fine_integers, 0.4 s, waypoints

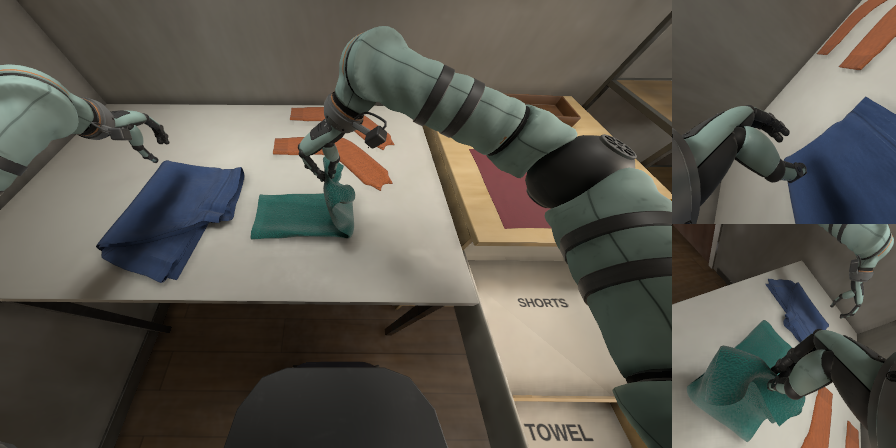R 537 28 907, 0 -12 -99, 0 99 -12, 3, tips 11 24 105, 18 39 105, 4 40 106. L 633 407 892, 9 0 -100, -100 1 -9, 44, tips 13 -11 104, 18 -68 105, 3 -68 105. Base. Head 0 42. Camera 214 2 1233, 54 0 -84, 0 -100 0
53661,2764,90701,39,31331,-1889,336,1107,2371,10463,1797,3927,10456,352,4007,10605,63301,40666,89242,-21711,21832,-941,4374,1281,-1147,10405,1795,-6776,10511,345,-6785,10481,0,0,0,-10,7317

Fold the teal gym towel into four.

53709,5958,89245,55,31301,-2261,0,1615,5814,8938,1436,1881,9276,450,2839,9870,63298,40661,89249,-21706,21832,-942,4396,1300,-1111,10380,1750,-6820,10530,344,-6805,10485,-14,-2,0,-10,7317
